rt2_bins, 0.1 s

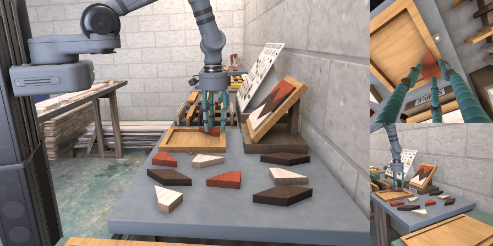R 564 -22 38, 0 0 -100, 14 99 0, 53. Base. Camera 230 -943 338, 23 93 -28, 97 -25 -4

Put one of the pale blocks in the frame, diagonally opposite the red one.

0 128 128 134 128 128 128 150 128 128 128
